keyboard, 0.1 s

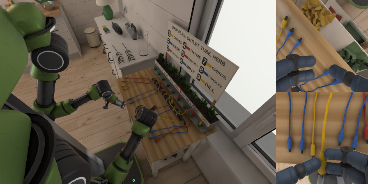R -18 744 387, 11 98 15, 48 8 -87, 4, tips 0 -10 126, 12 11 130, -12 11 130. L -184 765 517, 49 87 -3, -76 44 47, 18, tips 0 18 129, 12 -17 131, -12 -17 131. Base. Camera 1608, -7 77 64, 100 9 0

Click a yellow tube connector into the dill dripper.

R> d21 r5 w10 i1 q1 l2 x4 thumb 0 2 -1 index 0 -1 -1 middle 0 -1 -1
